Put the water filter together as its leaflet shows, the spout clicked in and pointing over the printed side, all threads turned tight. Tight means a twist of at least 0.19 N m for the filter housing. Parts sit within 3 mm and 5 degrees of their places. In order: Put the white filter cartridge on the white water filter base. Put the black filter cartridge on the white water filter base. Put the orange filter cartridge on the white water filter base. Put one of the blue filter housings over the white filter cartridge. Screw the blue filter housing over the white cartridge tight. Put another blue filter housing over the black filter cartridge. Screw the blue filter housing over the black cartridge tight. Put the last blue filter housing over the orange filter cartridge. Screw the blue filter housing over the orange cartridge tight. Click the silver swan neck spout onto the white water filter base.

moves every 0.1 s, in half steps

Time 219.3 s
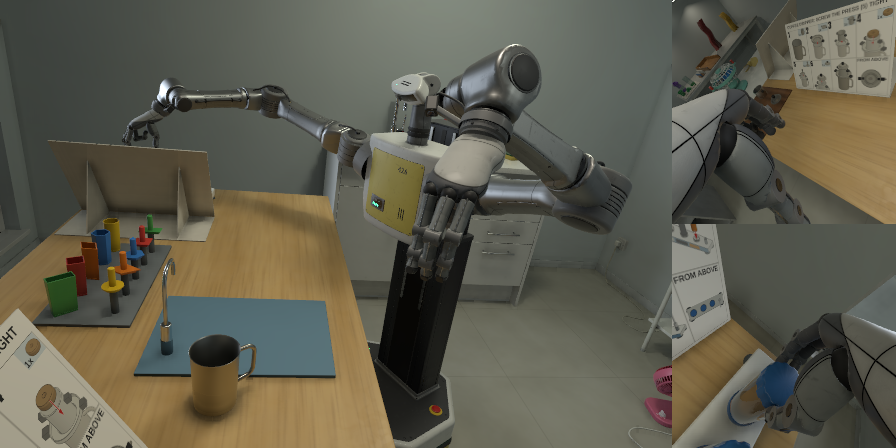C523 R343608627501600500401501483049t513519634i526584635m507585635r489544568e448560669 L539559378500600500548500588104t509510633i525388635m506387635r489387631e620554435

R501498499500598503500t500514498i498489499r500500497
R501498501501600501500t500514498r500500497e470498452
R501500501501600501500t500514498r500501497
R501498501501600501500t500514497r500501497
R503498503503600500500t500515497r500501497
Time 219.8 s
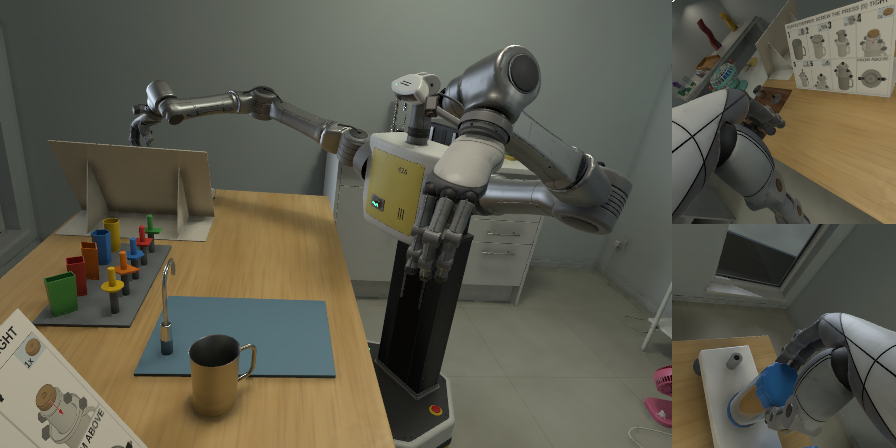C523 R342608627500600499429501570049t513518634i526583636m507584635r489545563e441560658 L539559378500600500548500588104t509510633i525388635m506387635r489387631e620554435

R503500503504598498500t500515497i499490498
R503498503503592500500t500515497r500501498
R503498503503582500500t500516498i499492499e462522368
R506498502504566498500t500517498r500502499
R507498501503536500500t500517498m500494499
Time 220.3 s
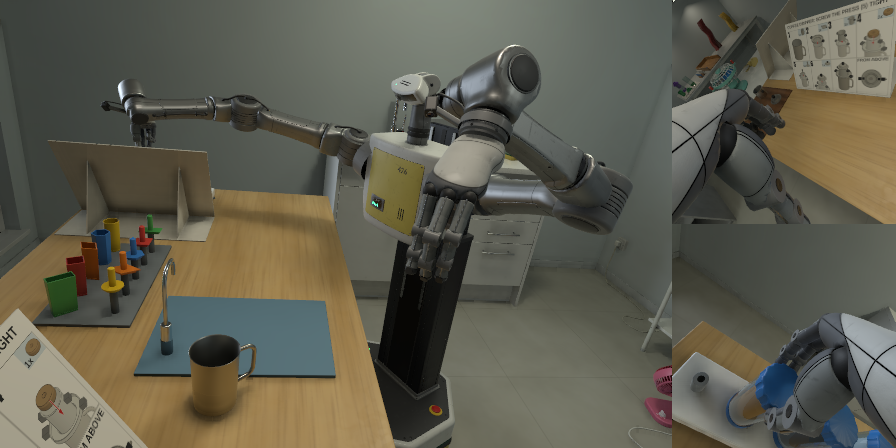C523 R342608627500600500494500600049t513518634i526582635m507584635r489547560e431565628 L539559378500600500548500588104t509510633i525388635m506387635r489387631e621554435

Rt500517498
Rt500516497m500493498
Rt500516497
Rt500510499i499495499m500496499
R504498501501498499500t500502500i500499500m500499500
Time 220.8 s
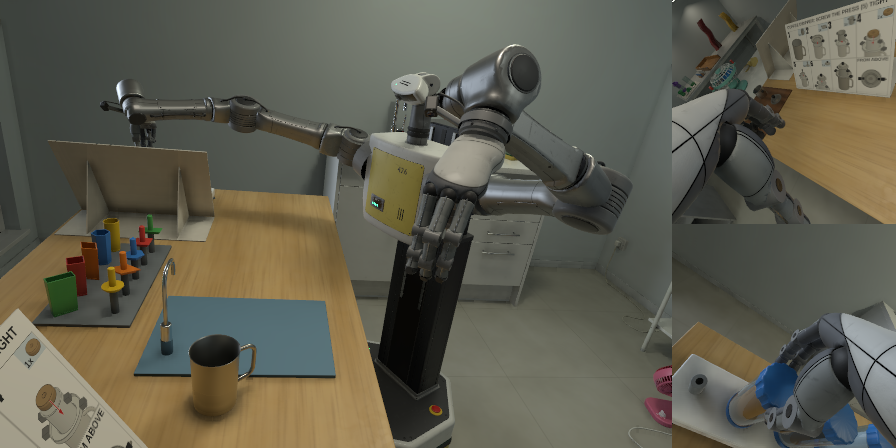C523 R342608627500600500496500600049t513518634i527583635m507584635r489547560e431566625 L539559378500600500548500588104t509510633i525388635m506387635r489387631e621554435

R504498501501496499500t500499500i500501500m500501500
R506498502500496500500
R506498502500496500500t500499500i500501500m500501500
R504500501500496500500i500501500m500501500
R503500503500484500500t499496500i500504500m500504500e505488521
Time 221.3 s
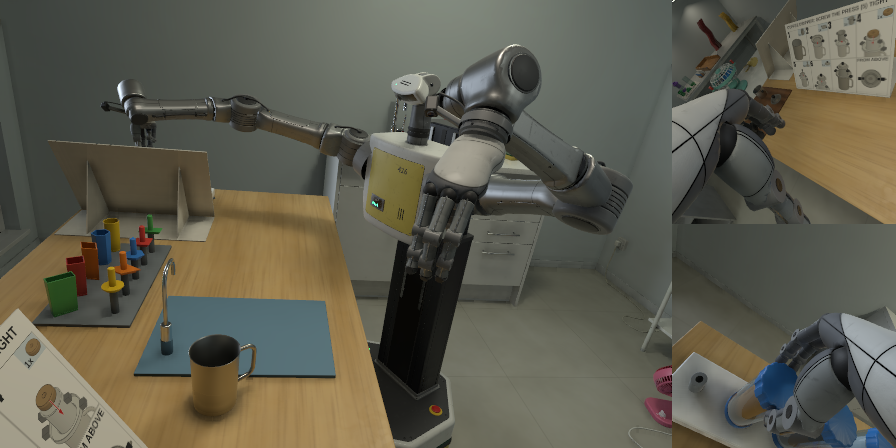C523 R342608627500600500491500600054t513515634i527585636m507586635r489547560e431565627 L539559378500600500548500588104t509510633i525388635m506387635r489387631e621554435

R504498501500452500500t499494500i499508500m500507500r500498504
R506498502500426500500r500499505
R506496502497410500500r500499506
R504496501497402500500r500499506
R503498500497400500500e542490591
